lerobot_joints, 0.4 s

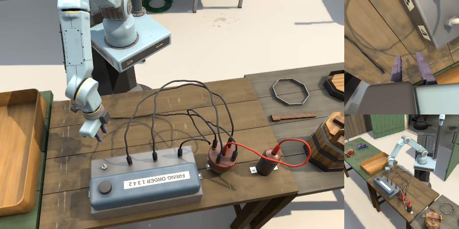R joints 47 40 6 99 1 38 -96, 487 -364 117, 22 1 -98, 55 -82 11, 28. Torso joints 529. Base. Camera 1018 -512 923, -44 38 -82, 66 76 0
{"j1.pos": 47.5, "j2.pos": 40.3, "j3.pos": 5.5, "j4.pos": 99.2, "j5.pos": 1.2, "j6.pos": 37.5, "j7.pos": -96.4, "grip.pos": 39, "t1.pos": 528.9, "forward.pos": 0.0, "left.pos": 0.0, "turn_left.pos": 0.0}

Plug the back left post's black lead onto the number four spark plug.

{"j1.pos": 32.2, "j2.pos": 38.0, "j3.pos": -9.8, "j4.pos": 106.9, "j5.pos": -11.3, "j6.pos": 35.1, "j7.pos": -85.6, "grip.pos": 38, "t1.pos": 528.9, "forward.pos": -0.1, "left.pos": -0.1, "turn_left.pos": 0.0}
